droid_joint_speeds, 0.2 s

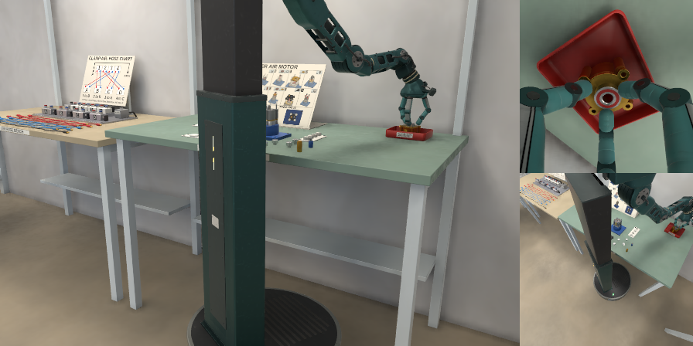R joints -5 43 54 -27 -67 -135, 658 4 911, 0 0 -100, -81 59 0, 33, tips 0 -27 151, 21 12 150, -21 12 150. Torso joints 736. Base. Camera -704 -1140 1166, 50 83 -26, 86 -51 0

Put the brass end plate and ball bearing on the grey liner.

[0.00, 0.00, 0.03, 0.01, -0.02, -0.01, 0.70, 0.000, -0.037, 0.012, 0.052, 0.028, 0.020, -0.051, 0.032, 0.022, 0.000, 0.000, 0.000, 0.00]
